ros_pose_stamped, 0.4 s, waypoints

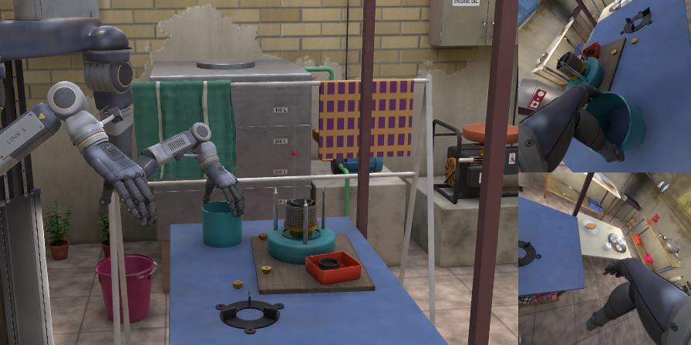R 463 -204 331, 0 0 -100, 100 0 0, 96, tips 15 -12 123, 21 106 124, 4 106 125, -13 107 122, -28 104 102. L 233 501 103, 0 0 -100, -97 25 1, 96, tips 17 17 120, 21 -113 120, 4 -112 123, -13 -108 121, -28 -103 103. Base. Camera 1268 -1162 735, -46 85 -26, 88 48 -1
right_pose: {position: {x: 0.4626, y: -0.2041, z: 0.3312}, orientation: {x: -0.707, y: -0.707, z: 0.001, w: 0.001}}
right_gripper: {position: 0.0960}
right_thumb: {thumb_x: 0.0149, thumb_y: -0.0120, thumb_z: 0.1231}
right_index: {index_x: 0.0211, index_y: 0.1056, index_z: 0.1242}
right_middle: {middle_x: 0.0039, middle_y: 0.1063, middle_z: 0.1253}
right_ring: {ring_x: -0.0125, ring_y: 0.1067, ring_z: 0.1216}
right_little: {little_x: -0.0282, little_y: 0.1043, little_z: 0.1022}
left_pose: {position: {x: 0.2334, y: 0.5006, z: 0.1025}, orientation: {x: 0.611, y: -0.792, z: -0.003, w: 0.000}}
left_gripper: {position: 0.0960}
left_thumb: {thumb_x: 0.0166, thumb_y: 0.0169, thumb_z: 0.1204}
left_index: {index_x: 0.0210, index_y: -0.1133, index_z: 0.1203}
left_middle: {middle_x: 0.0036, middle_y: -0.1119, middle_z: 0.1229}
left_ring: {ring_x: -0.0130, ring_y: -0.1083, ring_z: 0.1208}
left_little: {little_x: -0.0283, little_y: -0.1031, little_z: 0.1030}
base: {forward: 0.0000, left: 0.0000, turn_left: 0.000}

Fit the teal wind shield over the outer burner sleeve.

right_pose: {position: {x: 0.4629, y: -0.2036, z: 0.3313}, orientation: {x: -0.707, y: -0.707, z: 0.000, w: 0.000}}
left_pose: {position: {x: 0.2335, y: 0.5008, z: 0.1145}, orientation: {x: 0.612, y: -0.791, z: 0.002, w: 0.000}}
left_gripper: {position: 0.0955}
left_thumb: {thumb_x: 0.0134, thumb_y: 0.0063, thumb_z: 0.1223}
left_index: {index_x: 0.0202, index_y: -0.1004, index_z: 0.1246}
left_middle: {middle_x: 0.0041, middle_y: -0.1034, middle_z: 0.1243}
left_ring: {ring_x: -0.0123, ring_y: -0.1051, ring_z: 0.1215}
left_little: {little_x: -0.0283, little_y: -0.1030, little_z: 0.1032}
base: {forward: 0.0001, left: -0.0001, turn_left: 0.000}
